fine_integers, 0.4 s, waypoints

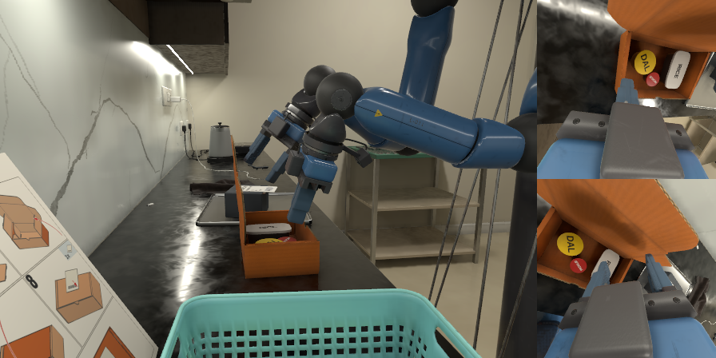R 562 -160 1043, 56 -17 -81, 46 -75 48, 65. L 545 14 979, 23 -27 -94, -20 -95 23, 0. Base. Camera 776 614 1167, -28 -94 -18, -96 29 -1
56208,-15953,104324,25427,8589,7111,6504,54457,1444,97922,28554,-2437,3670,0,0,0,0

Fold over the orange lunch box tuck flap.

57566,-15892,109350,21978,12746,7036,4488,54456,1454,97898,28566,-2420,3663,19,1,6,1
